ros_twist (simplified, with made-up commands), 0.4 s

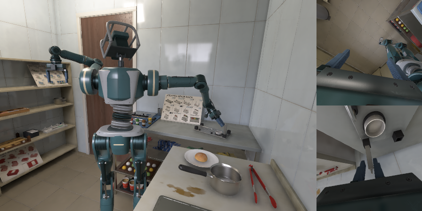R 112 -785 112, -50 -50 -71, 70 -71 0, 23. L 154 472 425, 0 0 -100, 0 -100 0, 110. Base. Camera -1039 -165 519, 97 -8 -22, -8 -100 3

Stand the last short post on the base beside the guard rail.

right_twist: {linear: {x: 0.105, y: 0.134, z: 0.005}, angular: {x: 0.34, y: 0.07, z: 0.30}}
right_gripper: {position: 0.023}
left_twist: {linear: {x: 0.000, y: 0.000, z: 0.000}, angular: {x: 0.00, y: 0.00, z: 0.00}}
left_gripper: {position: 0.110}
cmd_vel: {linear: {x: 0.000, y: 0.000}, angular: {z: 0.000}}
